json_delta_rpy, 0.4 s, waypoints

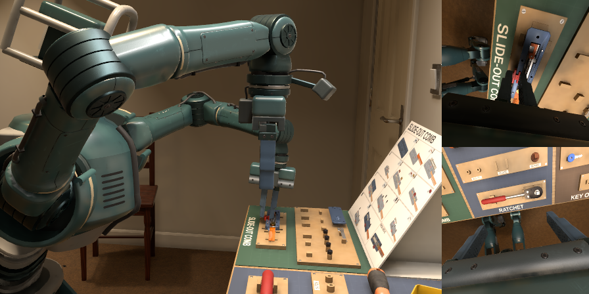R 414 -202 251, 0 0 -100, 0 -100 0, 110. L 427 276 38, -10 -5 -99, 99 -5 -9, 13. Base. Camera 403 -1007 432, -7 98 -18, 100 8 2

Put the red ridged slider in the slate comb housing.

{"right": {"position": {"x": 0.1, "y": -0.1, "z": 0.0}}, "left": {"position": {"x": -1.3, "y": -2.1, "z": -1.5}, "rotation": {"roll": 2.0, "pitch": -3.6, "yaw": 0.0}, "grip": 0.00}, "base": {"forward": 0.0, "left": 0.4, "turn_left": 0.0}}
